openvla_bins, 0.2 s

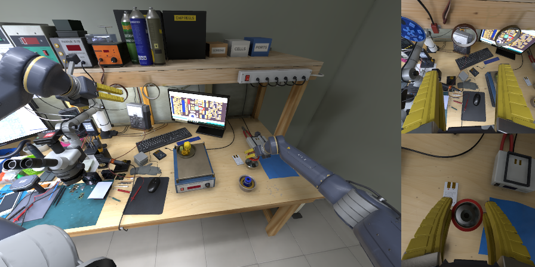R 333 129 907, -15 31 94, 97 -16 20, 67. L -377 -130 556, -2 2 100, 98 -20 2, 110. Camera 740, 0 -80 -59

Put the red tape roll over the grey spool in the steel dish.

129 141 134 128 128 128 136 128 128 128 128 128 128 255
